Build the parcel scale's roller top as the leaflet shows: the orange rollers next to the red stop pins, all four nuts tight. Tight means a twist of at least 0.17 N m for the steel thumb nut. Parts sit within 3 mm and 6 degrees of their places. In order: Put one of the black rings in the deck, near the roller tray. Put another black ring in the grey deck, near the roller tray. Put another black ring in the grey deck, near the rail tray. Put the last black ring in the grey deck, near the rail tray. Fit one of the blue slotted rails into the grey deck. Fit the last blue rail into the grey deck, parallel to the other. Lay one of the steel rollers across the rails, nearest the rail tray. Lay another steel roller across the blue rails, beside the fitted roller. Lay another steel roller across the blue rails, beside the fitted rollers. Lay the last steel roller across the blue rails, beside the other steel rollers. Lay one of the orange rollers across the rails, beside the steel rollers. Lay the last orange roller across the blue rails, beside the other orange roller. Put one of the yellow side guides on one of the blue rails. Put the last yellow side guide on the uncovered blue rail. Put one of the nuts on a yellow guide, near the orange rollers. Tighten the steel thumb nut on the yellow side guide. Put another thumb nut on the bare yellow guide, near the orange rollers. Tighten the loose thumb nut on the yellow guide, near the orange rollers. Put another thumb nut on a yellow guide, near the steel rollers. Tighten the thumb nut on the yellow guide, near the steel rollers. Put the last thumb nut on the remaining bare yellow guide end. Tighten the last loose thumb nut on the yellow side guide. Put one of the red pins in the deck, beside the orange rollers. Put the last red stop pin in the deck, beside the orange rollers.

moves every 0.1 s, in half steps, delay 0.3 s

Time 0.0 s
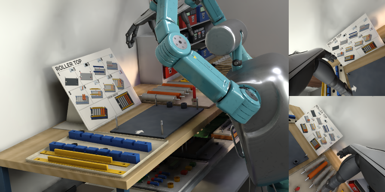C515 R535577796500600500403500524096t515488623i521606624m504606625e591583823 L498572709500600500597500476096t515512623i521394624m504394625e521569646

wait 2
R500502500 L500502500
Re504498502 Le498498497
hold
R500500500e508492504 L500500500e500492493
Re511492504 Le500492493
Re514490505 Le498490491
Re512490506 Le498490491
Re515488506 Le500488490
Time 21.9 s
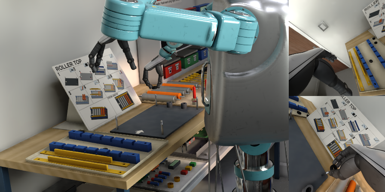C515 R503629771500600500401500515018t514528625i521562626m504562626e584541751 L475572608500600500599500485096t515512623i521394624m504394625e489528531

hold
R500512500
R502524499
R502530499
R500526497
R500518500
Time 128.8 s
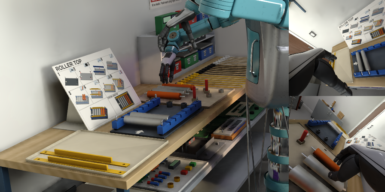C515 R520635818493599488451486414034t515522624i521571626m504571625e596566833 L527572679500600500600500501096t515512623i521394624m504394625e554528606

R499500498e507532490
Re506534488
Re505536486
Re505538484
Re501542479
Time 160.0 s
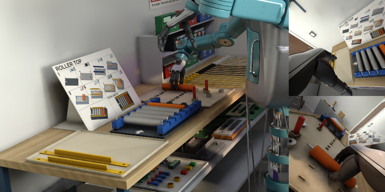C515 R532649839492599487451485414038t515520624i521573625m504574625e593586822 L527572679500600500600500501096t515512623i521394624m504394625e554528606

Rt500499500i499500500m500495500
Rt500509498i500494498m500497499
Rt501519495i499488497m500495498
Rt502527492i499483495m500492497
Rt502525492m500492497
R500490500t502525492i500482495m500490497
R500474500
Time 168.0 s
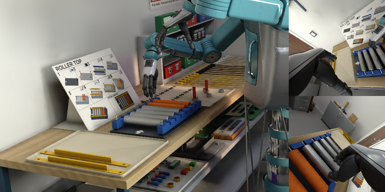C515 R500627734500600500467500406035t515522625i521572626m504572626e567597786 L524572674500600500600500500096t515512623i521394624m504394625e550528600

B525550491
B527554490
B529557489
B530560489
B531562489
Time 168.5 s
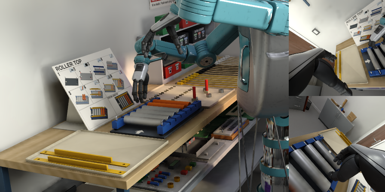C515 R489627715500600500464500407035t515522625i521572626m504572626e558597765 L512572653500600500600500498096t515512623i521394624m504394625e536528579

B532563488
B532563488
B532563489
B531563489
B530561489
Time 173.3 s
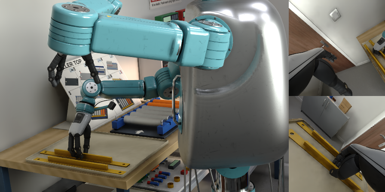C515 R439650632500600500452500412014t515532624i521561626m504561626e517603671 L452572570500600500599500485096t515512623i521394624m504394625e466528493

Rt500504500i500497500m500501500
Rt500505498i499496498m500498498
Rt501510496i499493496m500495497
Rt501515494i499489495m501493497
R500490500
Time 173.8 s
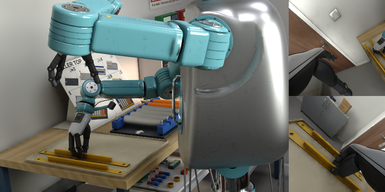C515 R439649632500600500452500412005t515536625i522556626m504557626e517603671 L452572570500600500599500485096t515512623i521394624m504394625e466528493

R500472500
R500450500m500495498
R501436502500502500500
R502434506500508500500
R503442510500514500500
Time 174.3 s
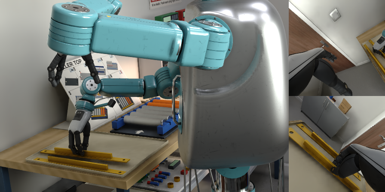C515 R439646632500600500452500412003t515537624i521555625m505555625e516602671 L452572570500600500599500485096t515512623i521394624m504394625e466528493

R508452517500520500500
R510460523500528500500
R513468530500532500500
R516478538499536498500
R519484541500538500500
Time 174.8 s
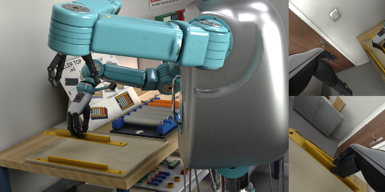C515 R440630636500600500439500421003t515537624i521555625m504555625e518600677 L452572570500600500599500485096t515512623i521394624m504394625e466528493

R520490543500538500500
R518494544500538500500
R520498545500540500500
R520500545500540500500
R520500545502538499500
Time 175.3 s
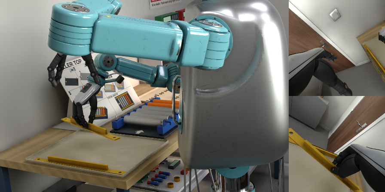C515 R445626647500600500416500445003t515537624i521555625m504555625e528601682 L452572570500600500599500485096t515512623i521394624m504394625e466528493

R520500543502538499500e533510500
R520500543500538500500
R521500544500538500500
R520498545502540499500
R520498545502540499500
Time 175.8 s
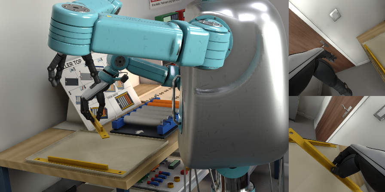C515 R450626658500600500402500478003t515537624i521555625m504555625e538603684 L452572570500600500599500485096t515512623i521394624m504394625e466528493

R518500544500538500500
R520500545500538500500
R521498544500538500500
R520498543502538499500
R519500541502534499500
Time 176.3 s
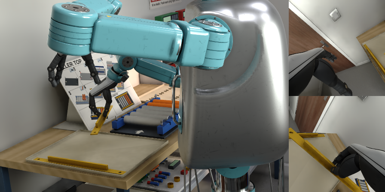C515 R455626670500600500401500514003t515537624i521555625m504555625e545605684 L452572570500600500599500485096t515512623i521394624m504394625e466528493

R519500541500530500500
R517500542500526500500
R520500550500518500500
R527498562502512499500
R535498579502506499500
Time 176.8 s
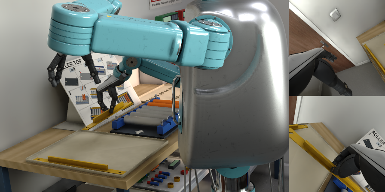C515 R460626682500600499409500542003t515537624i521555625m504555625e549606683 L452572570500600500599500485096t515512623i521394624m504394625e466528493

R539498591
R542500598
R545500602
R546498600
R545498599
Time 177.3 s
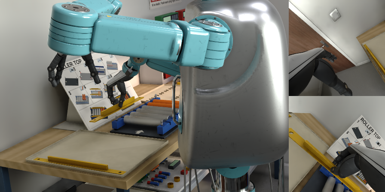C515 R468626700500600500412500547003t515537624i521555625m504555625e557602688 L452572570500600500599500485096t515512623i521394624m504394625e466528493

R540498592t502514495i499491497m500494497
R535500582
R528502567
R523506550
R514506532
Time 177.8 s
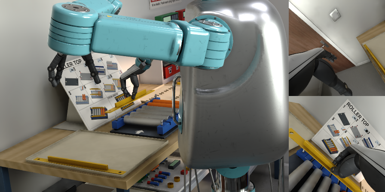C515 R480626728500600500412500547003t516537624i521555625m504555625e568594693 L452572570500600500599500485096t515512623i521394624m504394625e466528493

R507504512502502499500
hold
hold
hold
R501502502500494507500
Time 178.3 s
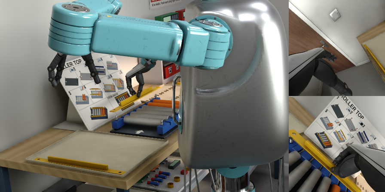C515 R484628735501600500412500548003t516537624i521555626m504555625e569593694 L452572570500600500599500485096t515512623i521394624m504394625e466528493

R500506503502490513500
hold
R500500500
hold
hold
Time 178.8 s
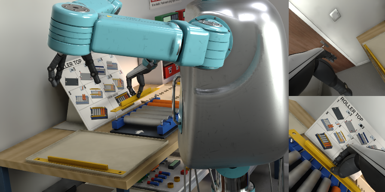C515 R484629735495600501410495544003t516537624i521555626m504555625e571594693 L452572570500600500599500485096t515512623i521394624m504394625e466528493

R502508499501498502500
R502518499
R502520499
R500516500
R500512500
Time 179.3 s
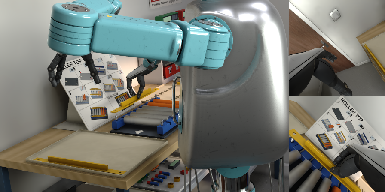C515 R484631735494600502410494543003t516537624i521555626m504555625e571595692 L452572570500600500599500485096t515512623i521394624m504394625e466528493

R500508500
R500506500t500514495m501495498
R500506500
R500506500
R500506500
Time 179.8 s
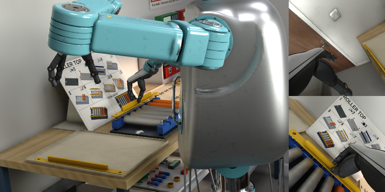C515 R484634735494600502410494543003t516537624i521555626m504555625e571596691 L452572570500600500599500485096t515512623i521394624m504394625e466528493

hold
R500502500
hold
hold
hold
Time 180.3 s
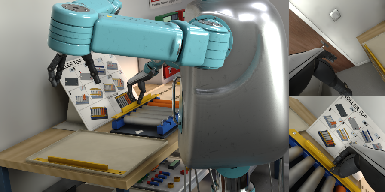C515 R484635735494600502410494543003t516537624i521555626m505555625e571597691 L452572570500600500599500485096t515512623i521394624m504394625e466528493

R502506499
R500514500
R500518500
R500514500
hold
R500502500
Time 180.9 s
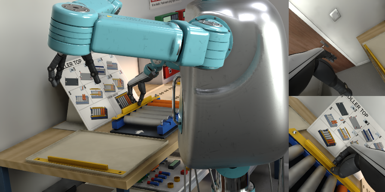C515 R484637735494600502410494543003t516537624i521555626m505555625e571597690 L452572570500600500599500485096t515512623i521394624m504394625e466528493

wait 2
R500502500t500510496i500493497m500496498
Rt500504499i500497499m500499499
Rt500499500i500501500m500501500
Rt500499500i500501500m500501500
Rt500498500i500502500m500502500
Rt500498500i500502500m500503500
Rt500494500i500507500m500507500
Rt500494500i500508500m500508500
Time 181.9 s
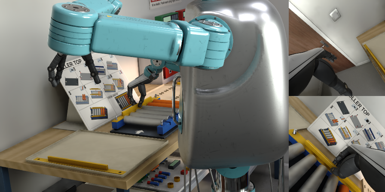C515 R484639735494600502410494543007t515535624i521557626m504556625e571598690 L452572570500600500599500485096t515512623i521394624m504394625e466528493

Rt500496500
hold
R500496500
R500480500498498501500
R499464496498496501500
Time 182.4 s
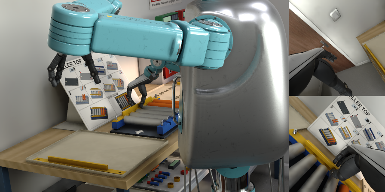C515 R484639735494600502410494543021t515529624i521565626m504565625e571598690 L452572570500600500599500485096t515512623i521394624m504394625e466528493

R490452477500486500500
R482450456502476499500
R470464427500468497500
R460482402499462498500
R453492385499458498500
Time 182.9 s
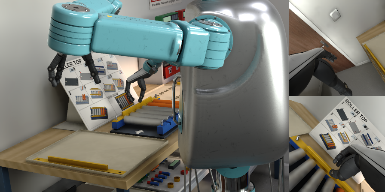C515 R482631732494600501407494537022t515529624i521566626m504565625e571596691 L452572570500600500599500485096t515512623i521394624m504394625e466528493

R451498376499456498500
R450500375499454498500
R450500375499454498500e451510502
R450500375499454498500e440514498
R449500373499456498500e432516494
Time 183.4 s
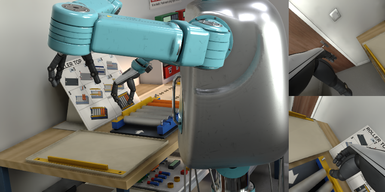C515 R470627701496600499400496498022t515529624i521566626m504565625e566594694 L452572570500600500599500485096t515512623i521394624m504394625e466528493

R450500375500456500500e425516487
R450500375500454500500e417518477
R449498373500454500500e410520468
R449498373499454498500e406518459
R450500375500454500500e404514450
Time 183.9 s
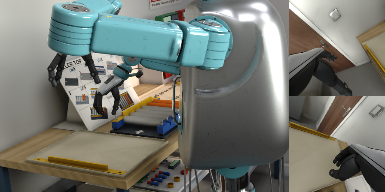C515 R457628668498600499409498458022t515529624i521566626m504565625e547598692 L452572570500600500599500485096t515512623i521394624m504394625e466528494

R450500375500456500500
R452500378500458500500
R456502386502460499500
R462510401502464499500
R469522420500470500500
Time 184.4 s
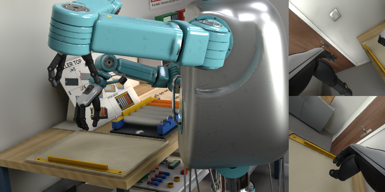C515 R445628638499600499431499428022t515529624i521566626m504565625e527601682 L452572570500600500599500485096t515512623i521394624m504394625e466528494

R480534450498480501500
R490540477500488503500
R497528492
hold
R500500500
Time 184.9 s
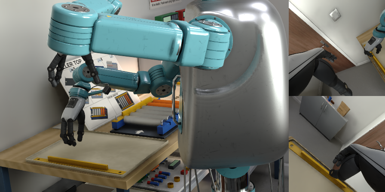C515 R437633618500600500453500412022t515529624i521566626m504565625e510600667 L452572570500600500599500485096t515512623i521394624m504394625e466528493

hold
hold
R500522503
R500546503
R501556502
R500552500
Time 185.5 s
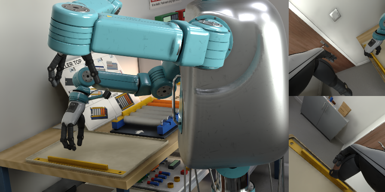C515 R437637618499600500454500411022t515529624i521566626m504565625e511601666 L452572570500600500599500485096t515512623i521394624m504394625e466528493

R500540500500502500500
R500528500
R500516500
hold
hold
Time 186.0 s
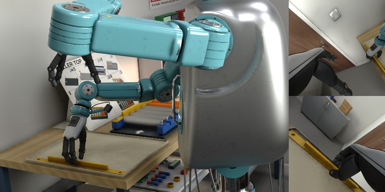C515 R437649618500600500453500412022t515529624i521566626m504565625e513603664 L452572570500600500599500485096t515512623i521394624m504394625e466528493

hold
Rt500504500i500494500m500495500
hold
Rt500504500i500494499m500495500
Rt500503500i500498499m500495500
Rt500503501i500499500m500501500
Rt500503500m500502500
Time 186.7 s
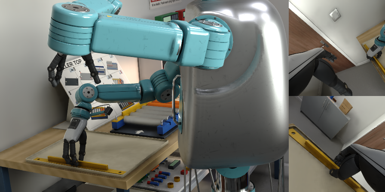C515 R437649618500600500453500412015t515531624i521562626m504562625e513604664 L452572570500600500599500485096t515512623i521394624m504394625e466528493

Rt500504500
Rt499505500
hold
Rt500505500
Rt500503499i500497499m500498499
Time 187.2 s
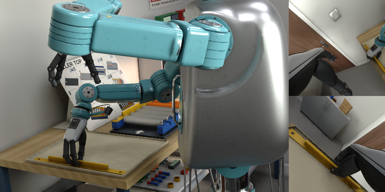C515 R437649618500600500453500412010t516536624i521560626m504562626e513604664 L452572570500600500599500485096t515512623i521394624m504394625e466528493

Rt501508497i499493498m500497499
Rt501513494i499489496m500495498
Rt501515494i499489496m500495498
R500488500
R500470500
R501446502t502514495
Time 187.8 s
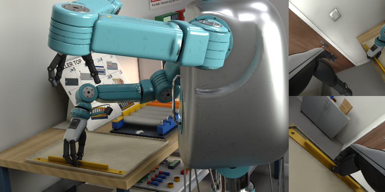C515 R437650618500600500453500412003t515541624i521558625m504559625e513604664 L452572570500600500599500485096t515512623i521394624m504394625e466528493

R502428503
R514418515
R531418534
R552436556
R569464571
